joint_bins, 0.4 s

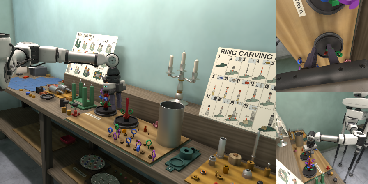R joints -49 92 93 94 79 79 51, 780 -28 88, -2 -21 -98, 100 -8 0, 29. Torso joints 685. Camera -34 -705 461, 80 54 -27, 58 -81 7

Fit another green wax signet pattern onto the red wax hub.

134 141 133 162 148 122 103 66 128
